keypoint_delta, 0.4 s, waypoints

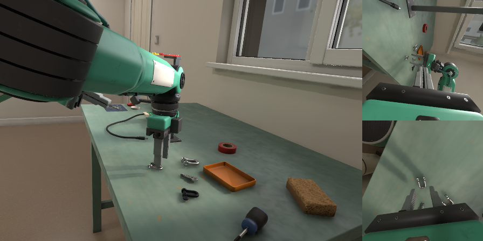R -31 264 586, 0 100 0, 30 0 96, 37. L -202 142 652, 93 36 -11, 35 -93 -4, 2. Camera 301, 2 26 96, 100 -8 0

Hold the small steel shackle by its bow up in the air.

R500506499500500501501499501 L500500500499504501502496500
